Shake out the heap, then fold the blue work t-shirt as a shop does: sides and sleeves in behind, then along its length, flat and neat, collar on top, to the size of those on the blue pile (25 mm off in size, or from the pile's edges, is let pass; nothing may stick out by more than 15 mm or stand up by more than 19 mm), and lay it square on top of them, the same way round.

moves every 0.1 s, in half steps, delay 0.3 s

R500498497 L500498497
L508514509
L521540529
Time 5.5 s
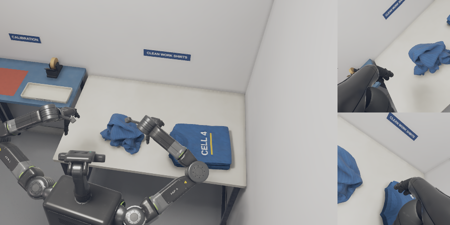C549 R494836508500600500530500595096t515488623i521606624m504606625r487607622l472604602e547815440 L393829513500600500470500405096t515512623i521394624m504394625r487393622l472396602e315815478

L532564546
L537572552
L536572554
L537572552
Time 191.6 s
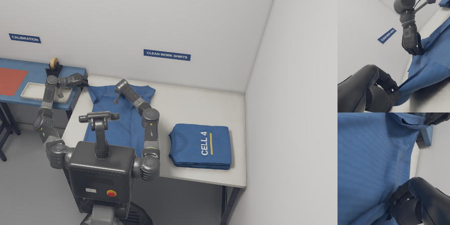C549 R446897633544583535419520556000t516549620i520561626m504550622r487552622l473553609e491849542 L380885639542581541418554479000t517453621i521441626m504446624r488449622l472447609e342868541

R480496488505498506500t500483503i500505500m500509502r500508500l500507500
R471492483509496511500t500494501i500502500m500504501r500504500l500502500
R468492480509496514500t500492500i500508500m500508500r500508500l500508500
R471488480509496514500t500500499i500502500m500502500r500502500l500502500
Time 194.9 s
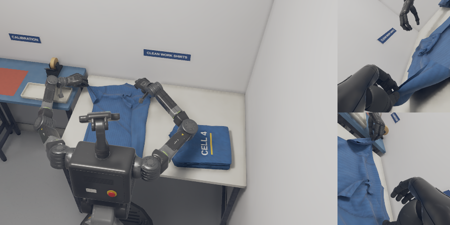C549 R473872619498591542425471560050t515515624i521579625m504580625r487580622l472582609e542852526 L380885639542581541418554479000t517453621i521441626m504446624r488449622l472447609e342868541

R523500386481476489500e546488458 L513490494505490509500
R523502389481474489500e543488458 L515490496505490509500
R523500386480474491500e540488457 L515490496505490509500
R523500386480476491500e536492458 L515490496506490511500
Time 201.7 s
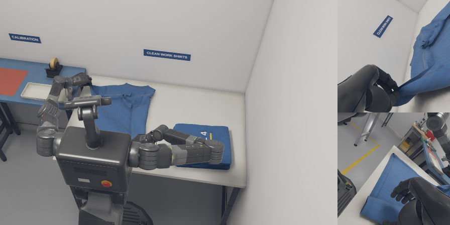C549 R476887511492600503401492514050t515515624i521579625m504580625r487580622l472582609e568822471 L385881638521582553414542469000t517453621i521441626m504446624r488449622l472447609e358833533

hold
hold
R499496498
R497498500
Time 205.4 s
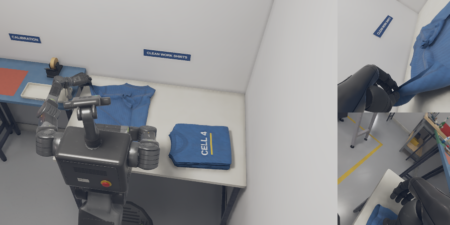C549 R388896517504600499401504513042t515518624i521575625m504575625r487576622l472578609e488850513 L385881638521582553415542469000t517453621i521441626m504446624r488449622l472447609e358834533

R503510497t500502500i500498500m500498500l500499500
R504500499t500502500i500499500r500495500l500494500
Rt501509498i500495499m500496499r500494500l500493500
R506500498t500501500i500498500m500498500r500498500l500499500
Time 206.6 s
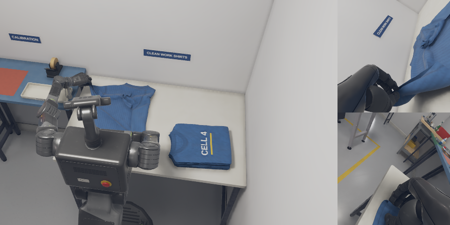C549 R390903516499600500401499513022t515528624i521564625m504565625r487564622l472566609e493854510 L385881638521582553415542469000t517453621i521441626m504446624r488449622l472447609e358834533

Rt502521493i499488496m500494498r500494500
Rt503527489i499485494m500492497
Rm500493498r500497500l500498500
R503498497t502520491i500488495r500498500l500498500
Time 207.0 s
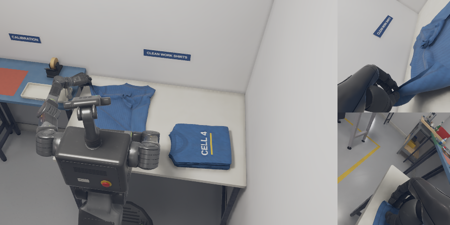C549 R390903516499600500401499513011t516535623i521559625m504561625r487560622l472561610e493854510 L385881638521582553415542469000t517453621i521441626m504446624r488449622l472447609e358834533

Rm501495498
Rt502521491i500486495m501494498r500498500l500498500
R503498497r500498500l500498500
Rt502521490i499485494m500493497r500498500
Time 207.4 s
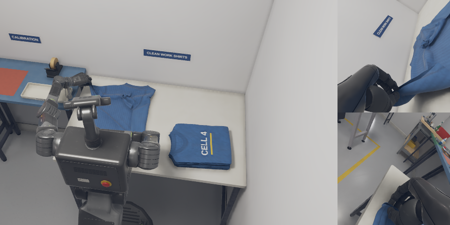C549 R390903516499600500401499513001t516541621i520557624m504557624r487556622l472558609e493854510 L385881638521582553415542469000t517453621i521441626m504446624r488449622l472447609e358834533

Rt502522490i498484494m500492497r500498500l500498500
R504492499501500502500
R506482498501500504500
R509470498t502523489i498483494m501492497r500498499l500498500
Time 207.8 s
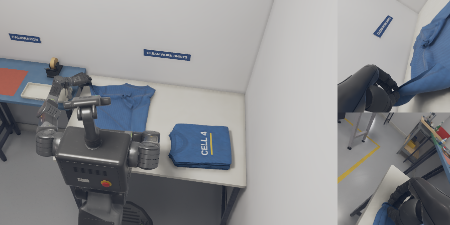C549 R390903516499600500401499513001t517541622i522557625m504557624r487554622l472556609e493854510 L385881638521582553415542469000t517453621i521441626m504446624r488449622l472447609e358834533

R509466498499500506500
R509472498501500504500t502524489i499482493m501491497r500498500
R506484498t503525488r500498500l501499500
Ri500482492m500491496
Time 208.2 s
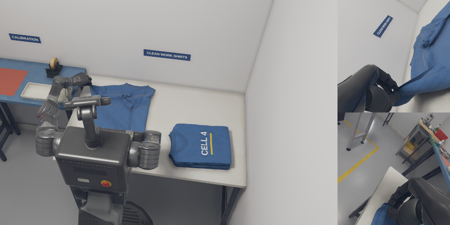C549 R391900516497600501401497513001t516541622i521557625m504556625r487552622l472554610e495854510 L385881638521582553415542469000t517453621i521441626m504446624r488449622l472447609e358834533

Rt502526488r500498500l500498500
hold
hold
hold
R513480497499500506500i499481492e517492505 L522478498501498504500
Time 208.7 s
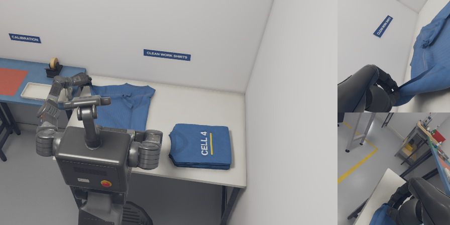C549 R392897516495600501401495513000t516541623i520556626m504556625r487549622l472551610e496853510 L385881638521582553415542469000t517453621i521441626m504446624r488449622l472447609e358834533

R523464497500500510500e535490505 L542458497501496507500
R533452496501500514500 L556444496502494509500
R533454494503498513500m501491496 L559446496502494509500
R538460493502498512500 L564454497503496510500
R541470493502500512500 L573462498503498510500
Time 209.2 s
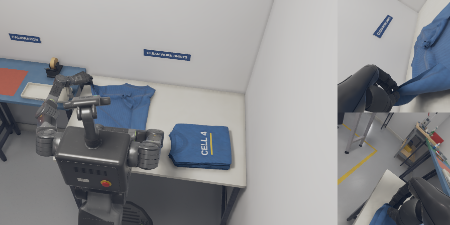C549 R393895516493600501401493513000t515541623i517557626m504556625r487549622l472551610e500852511 L387879638520583553414541469000t517453621i521441626m504446624r488449622l472447609e355835531

R543478493500500510500 L579468495502498512500
R544480490500500510500 L581468496500496510500
R542478489500500510500 L579468495502496512500
R542478489502500512500 L579470495500498510500
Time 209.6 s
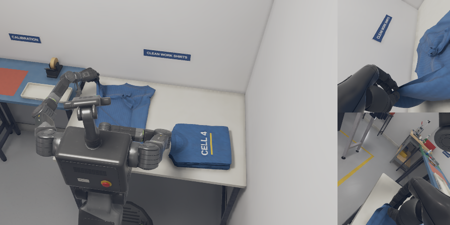C549 R400886515484599502402484513000t514541623i516557626m504555625r487549622l472551610e509851510 L400869638512583555412535466000t517453621i521441626m504446624r488449622l472447609e353833531

R544478490502500512500 L579470495502498512500
R542482492500500510500 L579472495500498510500e536472522
R539494491500500510500 L573492492502496509500
R535506492500500510500 L566510490502496506500
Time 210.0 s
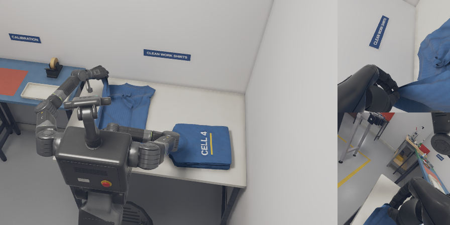C549 R407883514478597503403478513000t514541623i516557626m504555625r487549622l472551610e520851506 L413865637505583555411529465000t517453621i521441626m504446624r488449622l472447609e357830534

R533514494502500512500 L561526487504498505500
R531516493500500510500 L561528487504498502500
R532518495500500510500 L560528488505498503500
R531518493500500510500 L560528488505496503500
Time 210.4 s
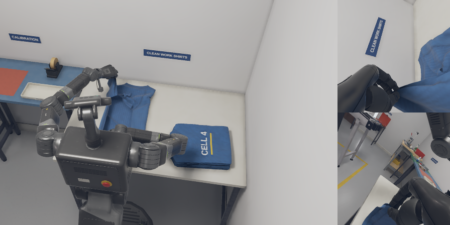C549 R415881513470595504405470513000t514541623i516557626m504555626r487549622l472551610e529851502 L428863636498583556410523463000t517453621i521441626m504446624r488449622l472447609e363827538

R532518495503500510500 L560528488
R531516493503500510500 L561528487504498502500
R531516493502500512500 L560526488505498503500
R529516495500500510500 L557526487505498503500
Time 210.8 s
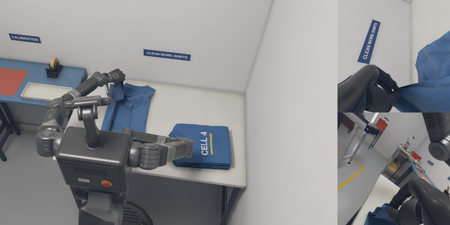C549 R421884512464593504408464512000t514541623i516557626m504555626r487549622l472551610e537850496 L439868634496581558410523462000t517453621i521441626m504446624r488449622l472447609e371830538

R520510496 L536518491
hold
hold
hold
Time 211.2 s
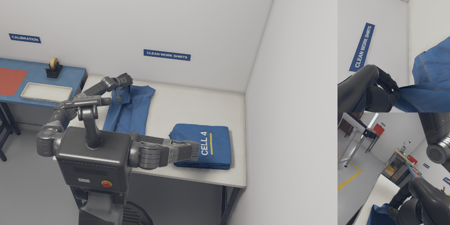C549 R426888511457590506411457512000t514541623i516557626m504555626r487549622l472551610e544848491 L451874632493579560410522462000t517453621i521441626m504446624r488449622l472447609e380833537

hold
hold
R497498497 L497498500
L497498500500498500500
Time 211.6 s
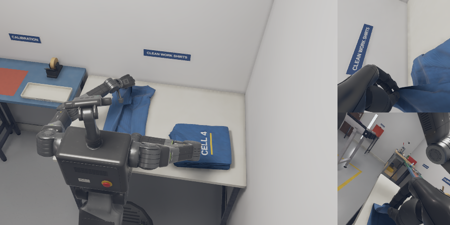C549 R427888511457590506411456512000t514541623i516557626m504555626r487549622l472551610e545847490 L453875632493579561410522461000t517453621i521441626m504446624r488449622l472447609e382834537

hold
hold
hold
hold
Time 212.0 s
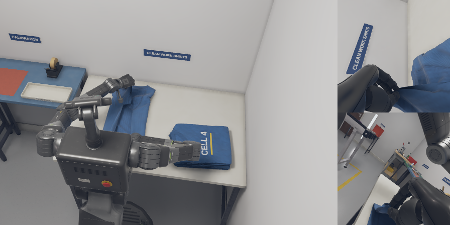C549 R427888511457590506411456512000t514541623i516557626m504555626r487549622l472551610e545847490 L452875632493579561410522461000t517453621i521441626m504446624r488449622l472447609e382834537

R500500497501500502500 L502498499
R505506496501500504500 L513510494501500502500
R512514496501500504500 L525522490501500504500
R516520497501500507500 L536532484502500506500
R517522496501500507500 L536532484503498507500
R516520497501500507500 L536534484503498507500
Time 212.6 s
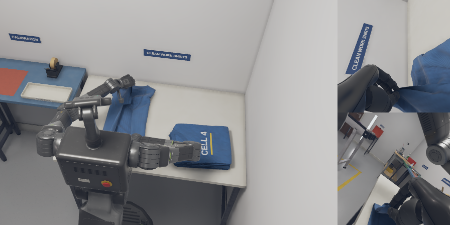C549 R427889510455589506412455512000t514541623i516557626m504555626r487549622l472551610e545847490 L454876632492579561411521461000t517453621i521441626m504446624r488449622l472447609e383834537

R515520496502500506500 L534532485502498506500
R513522497502500506500 L534536485502498506500
R512526496499500506500 L535542482502498509500e552500488
R512526496499500506500 L535546482503498510500e558494489
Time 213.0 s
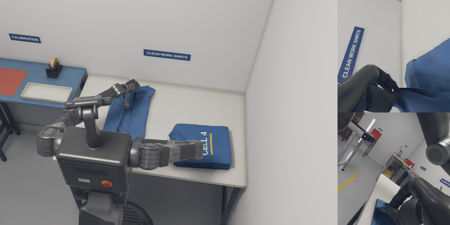C549 R431893510451587506414451511000t514541623i516557626m504555626r487549622l472551610e548844490 L461883629488578562410518460000t517453621i521441626m504446624r488449622l472447609e390837535

R512526496501500504500 L531542485503498510500e561488489
R507518497 L520528489e543496493
L508510494500498503500
hold
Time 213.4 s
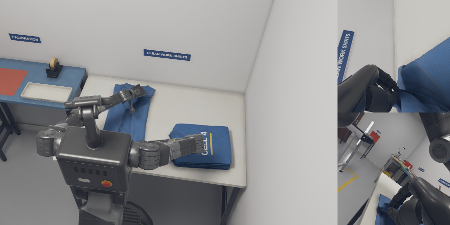C549 R433898510448585507416447511000t514541623i516557626m504555626r487549622l472551610e549838494 L467891627483576563410513459000t517453621i521441626m504446624r488449622l472447609e400837533

hold
L499496498
hold
hold
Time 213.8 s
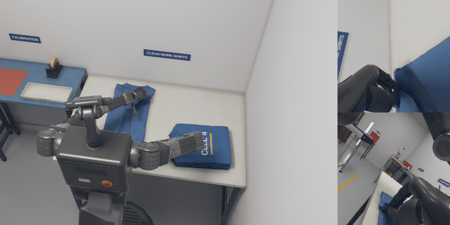C549 R434900510447585507416447511000t514541623i516557626m504556626r487549622l472551610e548836497 L469894626481575563410511458000t517453621i521441626m504446624r488449622l472447609e406836532

hold
R515502496 L499504496
R526506494i504481493 L502510493
R527504496t503519492i504484494m500493497r500502500l500502500 Lt501486494i499515495m500503499r500498500l500498500e507496499
R517502496t501505498i502494497m500499498r500507500l499507500 L503502495t499501500i500507498m500499501r500494500l500495500
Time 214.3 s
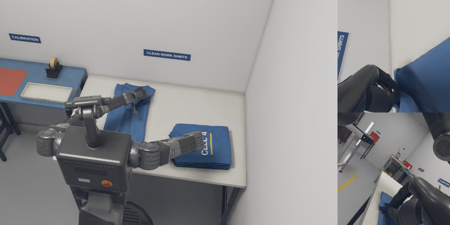C549 R434900510447585507416447511000t514541623i516557626m504556626r487549622l472551610e548836497 L469894626481575563410511458000t517453621i521441626m504446624r488449622l472447609e406836532

R510498497t498492501i498505499m500505499r500509500l500511500 L499496498t498514503i500498499m500493501r500493499l500489500
R506498498t498495501i499501499m500502499l499507500 L500496497t498512503i500501499m500496501r500494500l500494500
R506496498t498489501i500507500m500507500r500508500l501508500 L500494497t499517502i500494499m500492500r500491500l500492500
R507494497t499495501i500504501m500503501 L502492499t500506500i500498500m500498500r500496500l500498500
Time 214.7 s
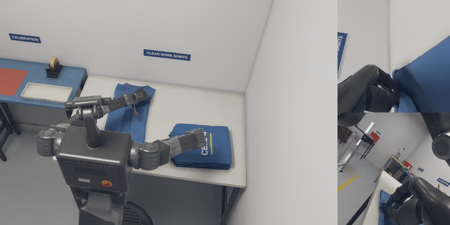C549 R439901509447584507416447511000t517541623i522556626m504556626r487551622l472553609e550832498 L470896625481575563410511459000t517453622i521441626m504445625r488447622l472445609e407836531

R517486496499500496500t500492500i500508500m500508500r500509500l500508500 L503484497499502496500t500507500i500493500m500493500r500492500l500493500e489490509
R526478494499500493500t500498500i500502500m500502500r500504500l500503500 L505474496499502493500t500501500i500497500m500497500r500497500l500497500e477486513
R533470494498500488500t500493500i500506500m500507500r500507500l500507500 L502468493500502490500t500507500i500492500m500492500r500492500l500492500
R533468494498500488500t500498500i500502500m500502500r500502500l500502500 L501466492498502488500t500502500i500497500m500498500r500498500l500497500
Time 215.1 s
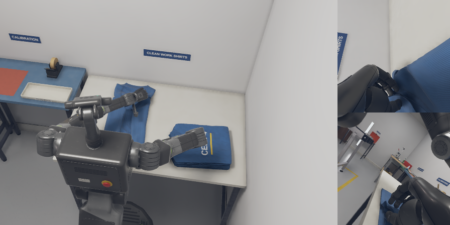C549 R440900509447585507416447511013t515533624i521561625m504561625r487560622l472562610e550830498 L471896625481575563410511459015t515469624i521439625m504439625r488439621l472436610e407836531

R530466496497504487500t500493500i500507500m500507500r500507500l500507500 L487460487495500484500t500507500i500493500m500493500r500493500l500493500
R527462499497508487500t500498500i500502500m500501500r500502500l500502500 L475452482494496479500t500503500i500498500m500498500r500498500l500498500
R527458499497512484500t500493500i500507500m500506500r500506500l500507500 L464446475494494477500t500508500i500493500m500493500r500493500l500493500
R528460500497512484500t500498500i500502500m500502500r500502500l500502500 L462448472494492477500t500503500i500498500m500498500r500498500l500498500
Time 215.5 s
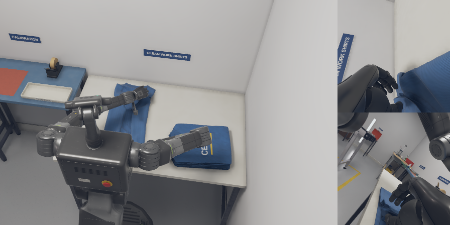C549 R447896508452588506413452512027t515526624i521568625m504568625r487568622l472570610e556824495 L472891624486577562410516460028t515474624i521432625m504432625r488431621l472429610e402834534

R527468501499512486500t500493500i500507500m500507500r500507500l500507500 L455460467492486478500t500506500i500494500m500494500r500494500l500494500
R524478504498510488500t500498500i500502500m500502500r500502500l500501499 L449474462490480478500t500502500i500498500m500498500r500498500l500498500
R521484504498508491500t500494500i500505500m500505500r500505500l500505499 L444484460490476478500t500504500i500496500m500496500r500495500l500496499
R519486505498508491500t500498500i500501500m500502500r500501500l500502500 L442484460492474478500r500498500
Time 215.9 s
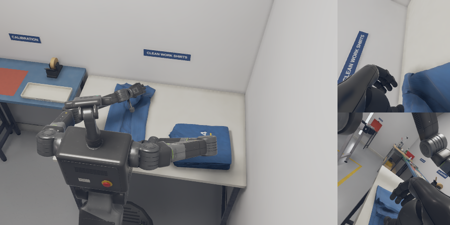C549 R453889508461592507410461518037t515521624i521573625m504573625r487574622l472576610e563826482 L467881620495581559414527456039t515480624i521426625m504426625r488426621l472423610e386836536

R518484503498506491500t501496500i500504500m500504500r500504500l500504500 L443484458492474478500t500504500i500497500m500497500r500497500l501497500
R518484503498508491500i500502500m500502500r500502500 L442484457491474479500e445528470
R520484502498508491500t500497500i500503500m500503500r500503500l500502500 L443484458491474479500t500503500i500497500m500497500r500497500l500498500
R521486504498508491500l500502500 L443484458491474479500l500498500
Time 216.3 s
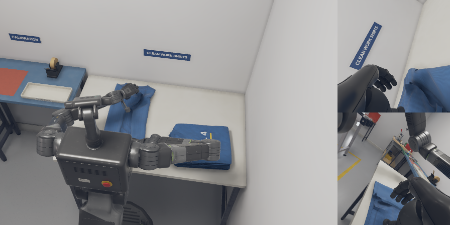C549 R458885509468594508409467524047t514516624i521578625m504578625r487578622l472581609e566825477 L457878613499585553426535442047t515484624i521422625m504422625r487421621l472420609e373843531

R521486504495506491500t500497500i500502500m500502500r500502500l500502500 L445486457490476478500t500502500i500498500m500498500r500498500l500498500
R519484505497506493500i500502500m500502500r500502500l501502500 L443484458490476478500t501502500i500498500m500498500r500498500l500498500
R518484503498508491500t500498500i500502500r501502500 L443486458491474479500r500498500
R521484504498508491500t500498500i500502500m500502500r501502500l500502500 L443486458491474479500t500502500i500498500m500498500r500498500l500498500
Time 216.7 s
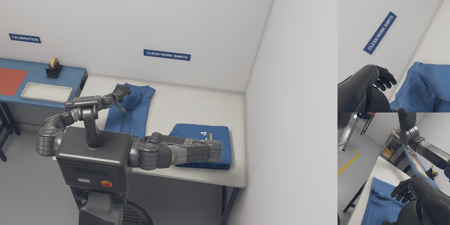C549 R461883510473596508408472529052t515514624i521580625m504580625r487581622l472583609e567823474 L448875606502587549441541430052t514487624i521420625m504419625r487419621l473417609e363849525

R520484502497508490500t500498500i500502500r500502500 L443486458491474479500t500502500r500498500
R519486505498506491500 L446486462491476479500
R513490503498504494500 L463490473494484487500
hold
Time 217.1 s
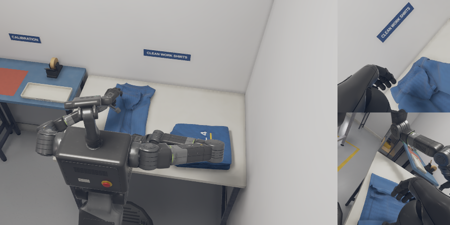C549 R466880511479598507409478534057t515511624i521583625m504583625r488583622l473586609e569820472 L436873597508590544462543418057t515489624i521417625m504417625r487416621l472414609e355854518

hold
hold
hold
hold
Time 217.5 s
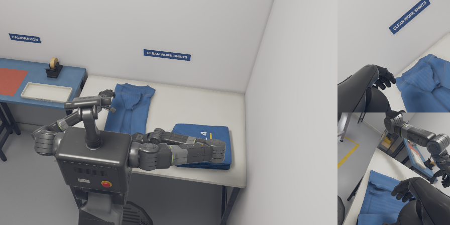C549 R469878511484598506409483537059t515510624i521584625m504584625r487584622l472587609e570818471 L429871592512590541476543413059t515490624i521416625m504416625r487415621l472413609e350856512

R497500500
L500500500
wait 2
R500498500
hold
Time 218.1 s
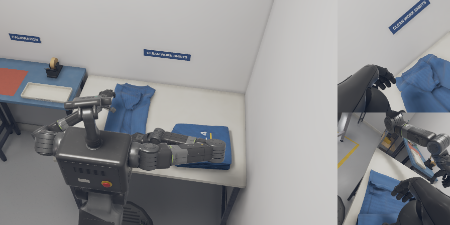C549 R469879511484598506409483537059t515510624i521584625m504584625r487584622l472587609e569818471 L429871592512590541476543413059t515490624i521416625m504416625r487415621l472413609e350856512

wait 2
R500500503 B499500500
R498498504 B498500500
R499498506 B497500500
R499498506 B496500500
R501500507 B495500500
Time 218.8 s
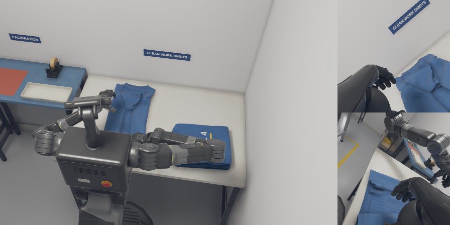C549 R470879512484598506409483537059t515510624i521584625m504584625r487584622l472587609e569818471 L430871592512591541475543413059t515490624i521416625m504416625r487415621l472413609e350856512

R500498510 B494500500
R500498513 B494500500
R500498516 B493500500
R500498516 B492500500
